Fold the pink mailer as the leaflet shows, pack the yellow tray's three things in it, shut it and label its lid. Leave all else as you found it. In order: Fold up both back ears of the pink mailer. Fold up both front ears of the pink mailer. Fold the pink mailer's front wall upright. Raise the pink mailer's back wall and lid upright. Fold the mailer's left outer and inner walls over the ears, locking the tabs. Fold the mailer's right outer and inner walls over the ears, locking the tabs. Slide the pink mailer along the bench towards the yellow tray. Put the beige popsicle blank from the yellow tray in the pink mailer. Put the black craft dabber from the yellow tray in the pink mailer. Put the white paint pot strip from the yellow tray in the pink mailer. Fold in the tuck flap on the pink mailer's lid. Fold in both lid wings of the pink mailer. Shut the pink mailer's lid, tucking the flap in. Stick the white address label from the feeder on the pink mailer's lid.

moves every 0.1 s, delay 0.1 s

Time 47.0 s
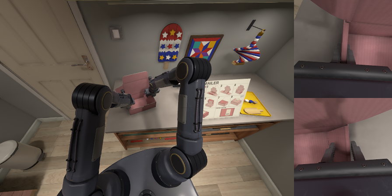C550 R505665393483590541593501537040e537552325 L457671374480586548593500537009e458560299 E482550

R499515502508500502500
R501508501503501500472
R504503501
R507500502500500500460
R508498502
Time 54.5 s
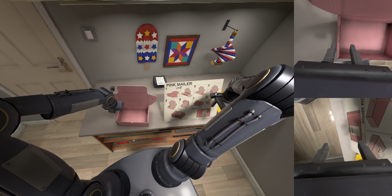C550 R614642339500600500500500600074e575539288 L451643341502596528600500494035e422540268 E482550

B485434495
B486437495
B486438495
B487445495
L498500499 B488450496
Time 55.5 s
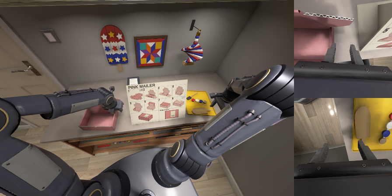C550 R614643339500600500500500600074e574539288 L451643341502596528600500494035e421540268 E482550

hold
hold
hold
hold
R505505508500498500460
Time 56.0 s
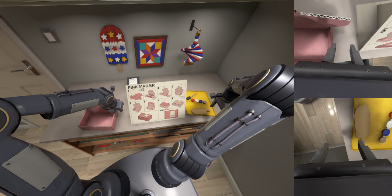C550 R614642340500600500500500600074e575539288 L451643341502596528600500494035e422540268 E482550

R510511519500497500460
R516518532500495500460 L499500499
R521524539501494500500
R522530539501494500464
R519534534501494499500
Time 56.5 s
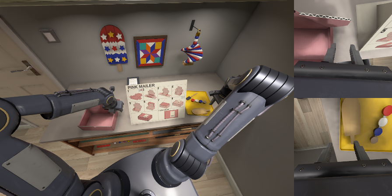C550 R623654356499600499491500600039e583551305 L451643341502596528600500494035e422540268 E482550

R510531520
R503524506
R500512499
R500504498
hold
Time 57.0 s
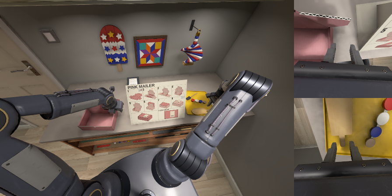C550 R626664362500600500488500599032e587559312 L451643341502596528600500494035e422540268 E482550

R499499499
hold
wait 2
R499508499 L488496498500500499497
R499517498500500500478 L474492497500499499494
R499520498 L459489496500499499500
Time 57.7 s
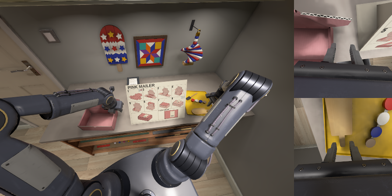C550 R626667362500600500488500599032e587561313 L447642341502596528600499494035e419540265 E482550

R500516499 L450487496500499498489
R500509499 L443485495500499497500
L441484495499499498496
L440483495499499498500
L440483495500499498495
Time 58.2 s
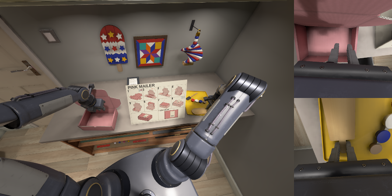C550 R626673362500600500488500599016e589563315 L420635339505596527600495496020e410540254 E482550

R499500499500500500494 L441484495500499498500
R499499499 L440484495500499498496
R499490499 L442485495499499498500
R500480499 L439484495499499498497
R500475499 L440484495500499498500
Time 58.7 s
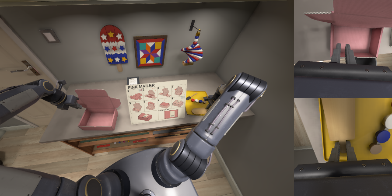C550 R626670361500600500488500599015e588561313 L388626336509596526600491498006e403543251 E482550

R500477499 L441485495500499498494
R499485499 L443485495500499498500
L449486496500499498500
L459489496
L472493497500499499500
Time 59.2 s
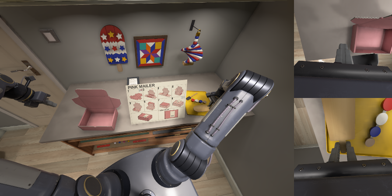C550 R626663361500600500488500599015e587558311 L358618334513596526599487499000e394551256 E482550

L485496498
hold
L500499499
hold
hold
hold
